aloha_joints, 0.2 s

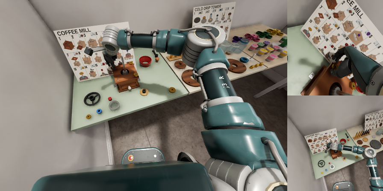R joints 97 9 -98 81 71 -58 49, 607 157 120, -1 0 -100, 86 51 -1, 33, tips 11 20 125, 24 68 125, 6 68 125, -10 40 66, -21 39 59. Torso joints 566. Base. Camera 124 -7 514, 54 -4 -84, -7 -100 0
[1.695, 0.165, -1.711, 1.408, 1.243, -1.005, 0.857, 0.35, 0.011, 0.020, 0.125, 0.024, 0.068, 0.125, 0.006, 0.068, 0.125, -0.010, 0.040, 0.066, -0.021, 0.039, 0.059, 0.566, 0.000, 0.000, 0.000]

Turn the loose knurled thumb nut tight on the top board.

[1.713, 0.220, -1.726, 1.512, 1.219, -1.010, 0.917, 0.29, 0.015, 0.025, 0.125, 0.024, 0.069, 0.125, 0.006, 0.068, 0.125, -0.010, 0.040, 0.066, -0.021, 0.039, 0.059, 0.566, 0.000, 0.000, 0.001]
